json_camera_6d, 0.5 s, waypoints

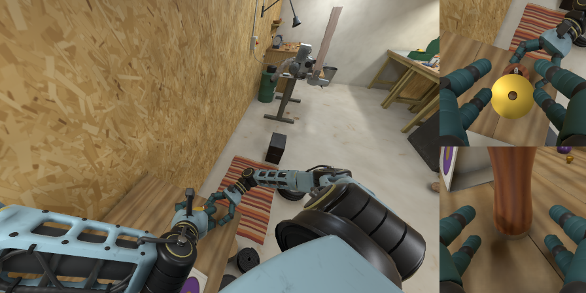R -21 280 613, -74 63 -25, -64 -52 56, 75, tips 19 -46 131, 19 45 131, -19 45 132, -19 -45 131. L -65 191 444, 5 5 100, 100 5 -5, 43, tips 19 29 131, 19 -30 131, -19 -31 131, -19 31 131. Base. Camera 665, 0 -73 -68
{"right": {"position": [-0.021, 0.280, 0.613], "rotation": [-0.222, -0.574, -0.788, -0.639, -0.525, 0.562], "gripper": 0.075, "thumb": [0.019, -0.046, 0.131], "index": [0.019, 0.045, 0.131], "middle": [-0.019, 0.045, 0.132], "ring": [-0.019, -0.045, 0.131]}, "left": {"position": [-0.065, 0.191, 0.444], "rotation": [0.055, -0.998, 0.043, 0.997, 0.053, -0.055], "gripper": 0.043, "thumb": [0.019, 0.029, 0.131], "index": [0.019, -0.030, 0.131], "middle": [-0.019, -0.031, 0.131], "ring": [-0.019, 0.031, 0.131]}, "base": [0.000, 0.000, 0.000]}

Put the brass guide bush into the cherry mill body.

{"right": {"position": [-0.022, 0.280, 0.612], "rotation": [-0.224, -0.574, -0.788, -0.633, -0.529, 0.565], "gripper": 0.075, "thumb": [0.019, -0.046, 0.131], "index": [0.019, 0.045, 0.131], "middle": [-0.019, 0.045, 0.131], "ring": [-0.019, -0.045, 0.131]}, "left": {"position": [-0.061, 0.194, 0.443], "rotation": [0.065, -0.997, 0.047, 0.996, 0.061, -0.072], "gripper": 0.042, "thumb": [0.019, 0.029, 0.131], "index": [0.019, -0.029, 0.131], "middle": [-0.019, -0.019, 0.128], "ring": [-0.019, 0.019, 0.129]}, "base": [0.000, 0.000, 0.000]}
